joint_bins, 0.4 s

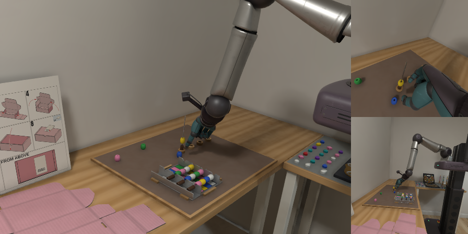R joints -12 74 6 95 59 -40 17, 585 63 67, 33 19 -92, 50 -87 0, 24, tips 15 20 124, 15 73 125, 6 43 74, -10 40 66, -22 39 60. Torso joints 883. Base. Camera -160 971 593, 63 -69 -35, -71 -69 9

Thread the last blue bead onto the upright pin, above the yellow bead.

122 138 145 99 205 97 106 61 128 128 128 128 128 128 128 128 128 128 128 128 128 128 128 128 128 128 128
